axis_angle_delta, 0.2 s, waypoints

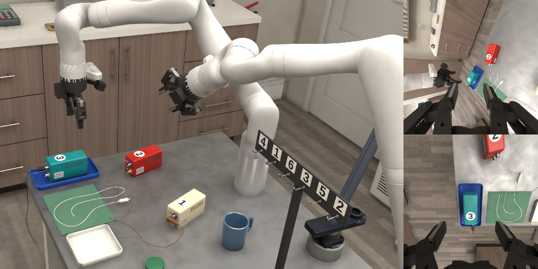R 563 -573 204, 0 0 -100, -8 100 0, 85. L 361 -334 365, 18 -74 -65, -40 55 -74, 47. Camera 877 793 994, -42 -75 -51, -90 43 10

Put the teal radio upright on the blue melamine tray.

done
